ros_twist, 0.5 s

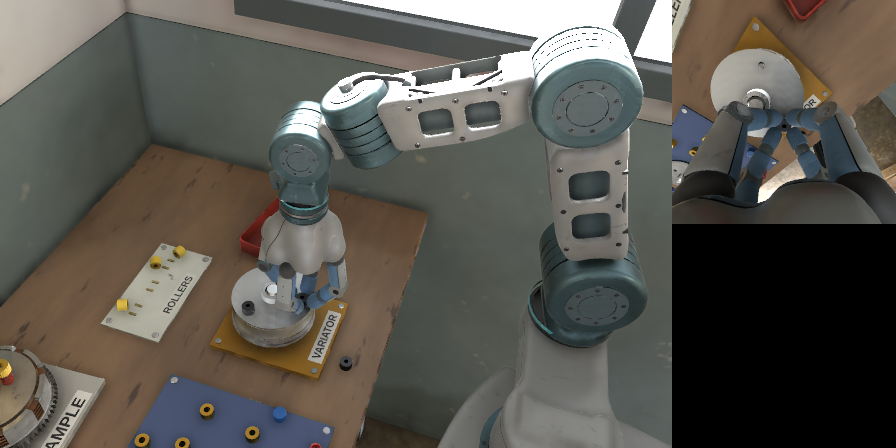R 430 -26 91, 0 0 -100, -99 -15 0, 16, tips 0 -17 156, 17 0 157, 0 18 157, -17 0 157. Camera 130 449 764, 34 -64 -69, -86 -52 5

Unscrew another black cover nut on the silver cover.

twist: {linear: {x: -0.001, y: 0.000, z: 0.002}, angular: {x: 0.00, y: -0.01, z: -1.65}}
gripper: {position: 0.020}
thumb: {thumb_x: 0.000, thumb_y: -0.003, thumb_z: 0.000}
index: {index_x: 0.004, index_y: 0.000, index_z: 0.000}
middle: {middle_x: 0.000, middle_y: 0.005, middle_z: 0.001}
ring: {ring_x: -0.004, ring_y: 0.000, ring_z: 0.001}
